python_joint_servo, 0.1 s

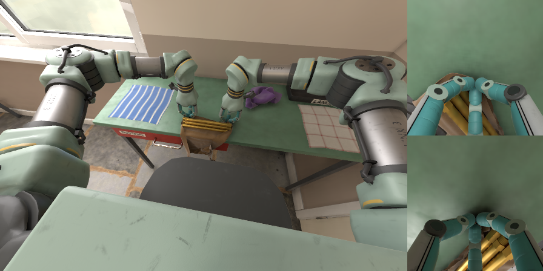R joints 94 14 -106 86 -112 88 44, 533 -30 755, 3 1 -100, -100 -2 -3, 5, tips 0 -9 147, 9 6 146, -10 6 147. L joints 91 32 -100 96 -121 95 36, 525 156 762, 3 1 -100, 100 0 3, 2, tips 0 9 147, 8 -4 147, -8 -4 147. Torso joints 220. Base. Head 10 56. Camera 96 13 1243, 55 10 -83, 17 -99 0
right.servo_j([1.642, 0.244, -1.853, 1.493, -1.960, 1.534, 0.767])
right.gripper.move(0.005)
right.move_thumb(0.000, -0.009, 0.147)
right.move_index(0.009, 0.006, 0.146)
right.move_middle(-0.010, 0.006, 0.147)
left.servo_j([1.594, 0.565, -1.752, 1.684, -2.111, 1.664, 0.626])
left.gripper.move(0.002)
left.move_thumb(0.000, 0.009, 0.147)
left.move_index(0.008, -0.004, 0.147)
left.move_middle(-0.008, -0.004, 0.147)
torso.move(0.220)
base.move(0.000, 0.000, 0.000)
head.move(0.173, 0.976)

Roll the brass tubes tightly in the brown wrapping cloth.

right.servo_j([1.640, 0.245, -1.854, 1.497, -1.963, 1.533, 0.772])
right.gripper.move(0.000)
right.move_thumb(0.000, -0.004, 0.147)
right.move_index(0.005, 0.004, 0.146)
right.move_middle(-0.006, 0.004, 0.147)
left.servo_j([1.593, 0.566, -1.752, 1.687, -2.112, 1.664, 0.629])
left.gripper.move(0.000)
left.move_thumb(0.000, 0.004, 0.147)
left.move_index(0.002, -0.001, 0.146)
left.move_middle(-0.002, -0.001, 0.146)
